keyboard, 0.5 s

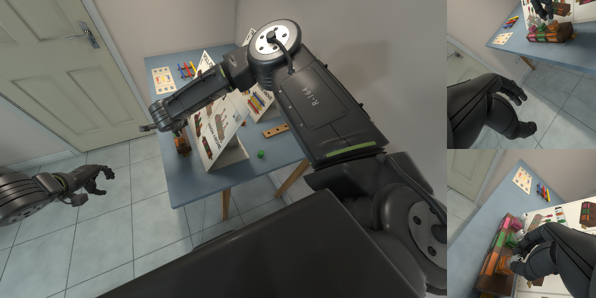R -180 452 399, 0 100 1, -13 -1 99, 9, tips 14 29 104, 20 50 105, 7 51 104, -9 36 47, -18 35 43. L -364 442 178, 0 100 0, 5 0 -100, 36, tips 13 -15 104, 20 -63 105, 6 -63 105, -8 -34 55, -18 -32 50. Base. Camera 541, 0 82 58, 100 0 0

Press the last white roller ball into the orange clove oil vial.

R> a1 r9 w1 z5 thumb -1 -19 6 index 1 6 1 middle 2 16 6 L> x1
